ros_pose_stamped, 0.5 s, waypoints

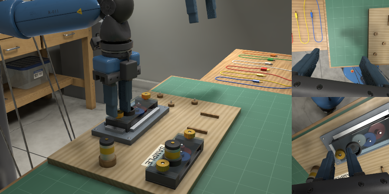R 385 -278 79, 0 0 -100, 62 79 0, 29. L 592 110 230, 19 -11 -98, -59 -80 -3, 94. Base. Camera 501 -938 370, -8 93 -37, 100 8 0
right_pose: {position: {x: 0.3852, y: -0.2777, z: 0.0792}, orientation: {x: 0.328, y: 0.945, z: 0.001, w: 0.002}}
right_gripper: {position: 0.0293}
left_pose: {position: {x: 0.5917, y: 0.1098, z: 0.2301}, orientation: {x: 0.944, y: -0.312, z: 0.106, w: 0.020}}
left_gripper: {position: 0.0940}
base: {forward: 0.0000, left: 0.0000, turn_left: 0.000}

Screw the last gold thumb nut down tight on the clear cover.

right_pose: {position: {x: 0.3852, y: -0.2778, z: 0.0793}, orientation: {x: -0.228, y: 0.974, z: -0.002, w: 0.001}}
left_pose: {position: {x: 0.5916, y: 0.1098, z: 0.2299}, orientation: {x: 0.944, y: -0.312, z: 0.106, w: 0.020}}
base: {forward: 0.0001, left: 0.0000, turn_left: 0.000}
